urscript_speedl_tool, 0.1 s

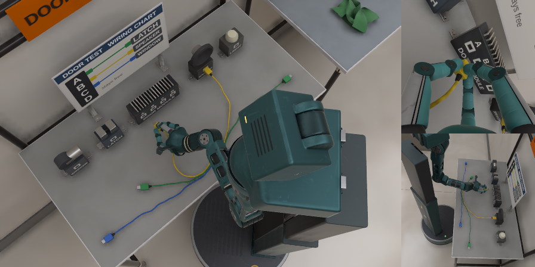R -167 1367 506, -68 39 62, 44 -46 77, 8, tips 0 -18 151, 0 0 148, -16 9 151. Base. Camera 1445, -1 94 33, 100 1 0

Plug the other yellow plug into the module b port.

speedl(in_tool([-0.046, 0.060, 0.093, -0.24, -0.12, 0.14]), a=5)
rq_move(227)
set_thumb([0.000, 0.000, 0.000])
set_index([0.000, 0.000, 0.000])
set_middle([0.000, 0.000, 0.000])
set_base([0.000, 0.000, 0.00])
